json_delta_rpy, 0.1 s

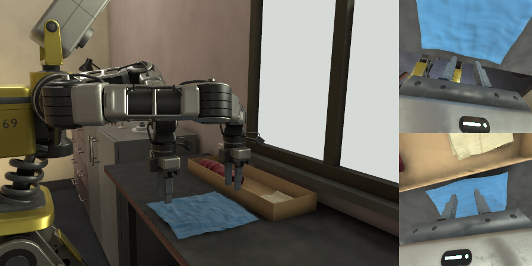R 522 -139 75, 0 0 -100, -1 -100 0, 40. L 296 -135 75, 0 1 -100, -1 -100 -1, 40. Base. Camera -32 -946 414, 47 87 -18, 88 -47 1

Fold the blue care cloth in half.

{"right": {"position": {"x": 1.9, "y": 0.1, "z": -14.1}, "rotation": {"roll": 0.0, "pitch": 0.1, "yaw": -0.3}}, "left": {"position": {"x": 1.1, "y": 0.2, "z": -13.5}}}
